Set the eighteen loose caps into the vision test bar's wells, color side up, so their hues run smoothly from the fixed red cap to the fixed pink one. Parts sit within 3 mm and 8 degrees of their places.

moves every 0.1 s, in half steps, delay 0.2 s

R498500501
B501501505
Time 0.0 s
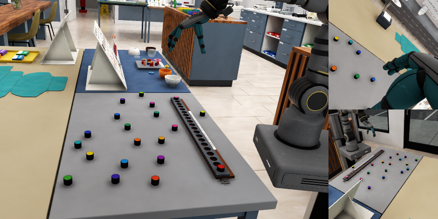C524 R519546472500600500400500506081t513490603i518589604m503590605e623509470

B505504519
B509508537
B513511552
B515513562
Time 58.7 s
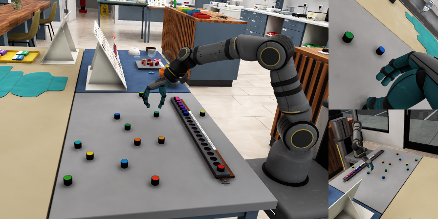C524 R492607503498600494400498503030t513518604i520561605m506560605e579543461

R390502480506502498500
R402506482504502499500
R423510486504502499500
R441514489
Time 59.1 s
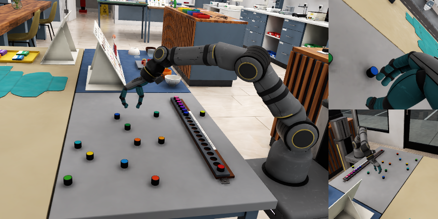C524 R470608500500600498400500504030t513518604i520561605m506560605e565554462

R461514494
R473512496501500502500
R486508499
hold
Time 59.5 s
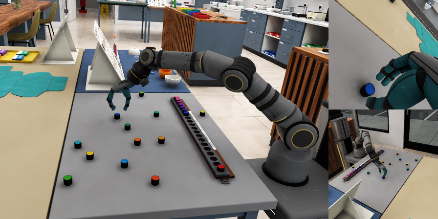C524 R464610498500600499400500505030t513518604i520561605m506560605e559561463

R497502500
hold
hold
hold
hold
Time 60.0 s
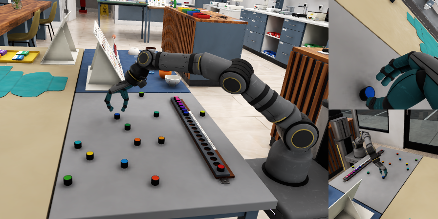C524 R463611498500600500400500505030t513518604i520561605m506560605e558562463

hold
hold
R501498502
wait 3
R500510500
R499520498
R499528498
R499528498t500502500i500497500m500498500
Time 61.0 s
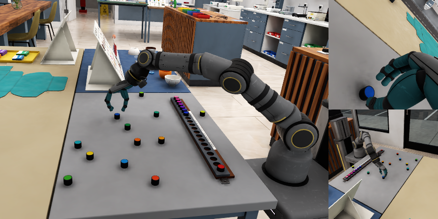C524 R463611498500600500400500505030t513518604i520561605m506560605e558562463

R502522499t500504500i500495500m500495500
R500514500i500495500
R500506500t500503500i500495500m500495500
Rt500503500i500495500m500495500
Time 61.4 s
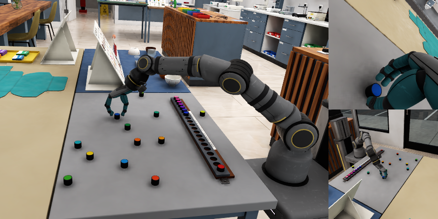C524 R463616498500600500400500505024t513520604i520557605m505557605e558562463

Rt500503500i500495500m500495500
Rt500503500i500495500m500495500
Rt499500500i500499500m500499500
R500498500t500505499i500498499m500499499
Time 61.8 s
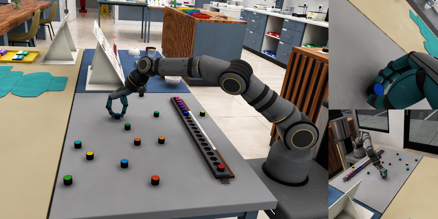C524 R463616498500600500400500505017t513523604i520552606m506552605e558562463

R500486500t501510497i499497498m500497498
R503472500t501511497i499496498
R513458500i499495498m499496498
R527454501t501510498i499494499m499495498
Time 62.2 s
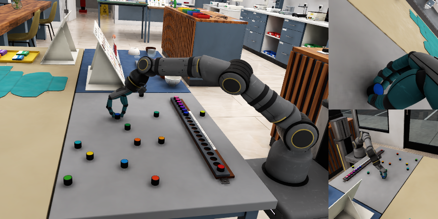C524 R463615498500600500400500505015t513524604i520552605m506552605e558562463

R549460503
R573468507
R596482506500498500500
R612492506
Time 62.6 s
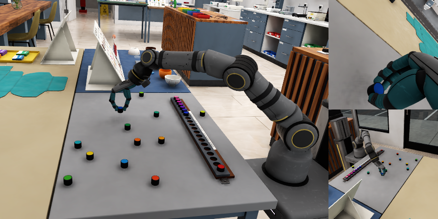C524 R470608499500600500400500505014t513524604i520551606m505551605e564554461

R619498508
R621500508500498497500
R623500510
R623500510500498497500
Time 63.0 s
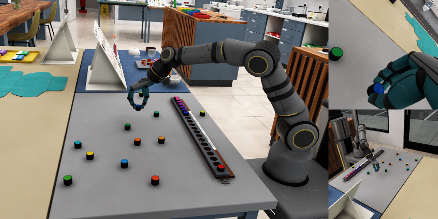C524 R487607500499600500400499504014t513524604i520551606m505551605e580542459

R621500508
R619500508502496499500
R610502507
R599504509
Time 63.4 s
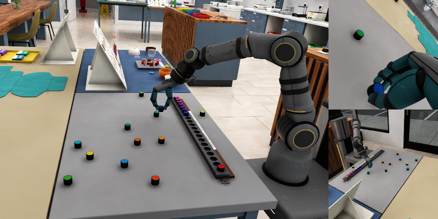C524 R508607501499600500400499503014t513524604i520551606m505551605e598536459

R577506509
R558508507
R539508504
R525508502
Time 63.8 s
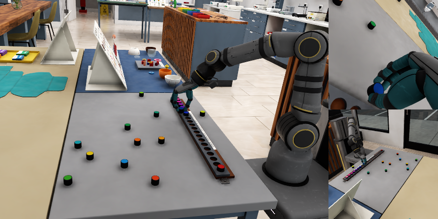C524 R525608502499600501400499501014t513524604i520551606m505551605e611534459

R514506501
hold
hold
hold
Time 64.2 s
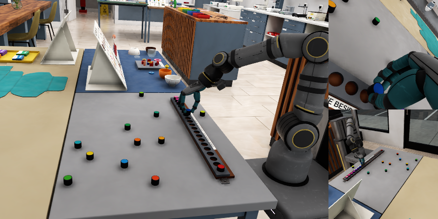C524 R530609502500600501400500502014t513524604i520551606m505551605e614535459

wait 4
R497500500t500510497i499493498m500496499
hold
hold
R498510501
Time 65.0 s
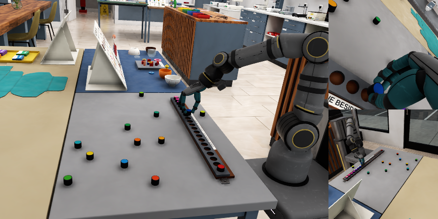C524 R530609502500600501400500502014t513524604i520551606m505551605e613535459

R500520500
R500526500
R500524500t501508498i499495498m500497499
R498520501t500503500i500498500m500499500
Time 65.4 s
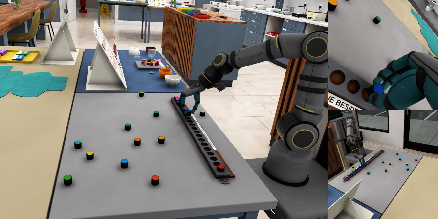C524 R530611502500600500400500501014t512524604i520551606m505551605e612534459

R498514501t500499500i500501500m500501500
R498508501t500499500i500501500m500501500
Rt500498500i500502500m500502500
Rt500498500i500503500m500503500
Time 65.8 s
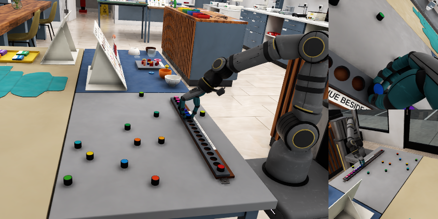C524 R530614502500600500400500501017t512523605i520552606m505552606e611534460

Rt500495500i500508500m500507500
Rt501494500i500511500m500507500
Rt501494500i500510500
Rt501499500i500505500
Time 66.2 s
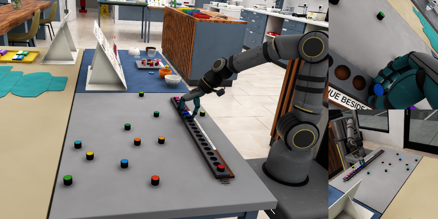C524 R530614502500600501400500501025t512519605i520556606m505557605e611534460

R499492498t500501500i500499500m501502500
R497480497t500502500
R492470491
R487466482500498500500
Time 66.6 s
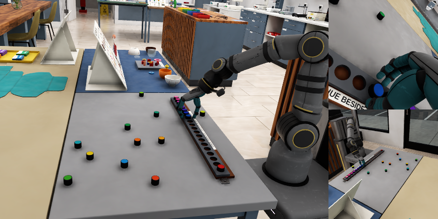C524 R530613502500600501400500501032t513517605i520562606m506561605e611534459

R475470461
R463476440499496498500m500499500
R449486417
R438494401500496500500
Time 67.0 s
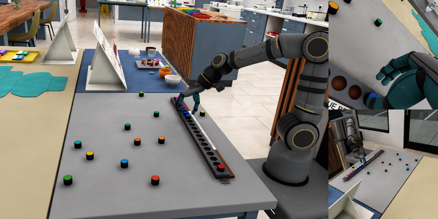C524 R526608496500600500400500500031t513518605i520561606m506561605e614534459

R433498392500496500500
R432500387500494500500
R432500387498494501500
R431500386498494501500
